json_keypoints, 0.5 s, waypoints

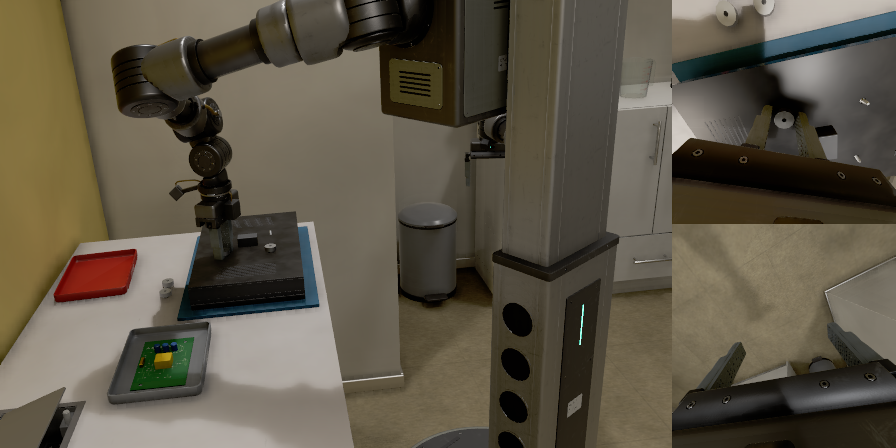R 425 -503 24, 0 0 -100, 74 68 0, 110. L 470 336 75, 0 0 -100, 52 -85 0, 32. Base. Camera -717 955 645, 73 -57 -37, -63 -77 -6
{"right": {"points": [424.6, -502.7, 144.3, 376.7, -546.6, 24.3, 472.5, -458.7, 24.3]}, "left": {"points": [470.6, 335.5, 194.6, 483.9, 313.7, 74.6, 456.7, 358.0, 74.7]}, "base": [0.0, 0.0, 0.000]}

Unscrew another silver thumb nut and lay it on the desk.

{"right": {"points": [424.7, -502.8, 144.3, 376.8, -546.7, 24.4, 472.6, -458.8, 24.3]}, "left": {"points": [470.4, 336.3, 194.9, 455.7, 314.4, 75.0, 484.3, 357.9, 74.8]}}
